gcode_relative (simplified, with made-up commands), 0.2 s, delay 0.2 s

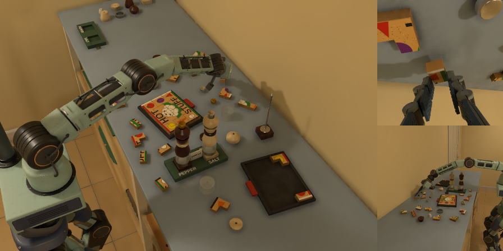R 834 321 55, 49 52 -70, -73 68 0, 25. Base. Camera 96 -846 1135, 30 63 -72, 90 -44 0

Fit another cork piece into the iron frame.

G91 G1 X-0.1 Y-0.2 Z7.4 A0.0 B0.0 C0.0 S19.8
